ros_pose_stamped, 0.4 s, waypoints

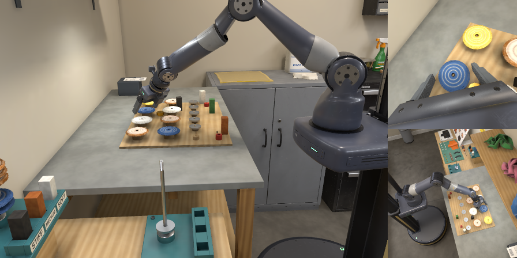R 671 -348 944, 39 -51 -76, -79 -61 0, 92. Base. Camera 653 862 1302, -14 -92 -36, -99 15 -2
pose: {position: {x: 0.6711, y: -0.3481, z: 0.9441}, orientation: {x: 0.843, y: -0.413, z: 0.307, w: 0.153}}
gripper: {position: 0.0921}
base: {forward: 0.0000, left: 0.0000, turn_left: 0.000}

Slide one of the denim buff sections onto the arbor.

pose: {position: {x: 0.6713, y: -0.3483, z: 0.9429}, orientation: {x: 0.843, y: -0.413, z: 0.308, w: 0.153}}
gripper: {position: 0.0521}
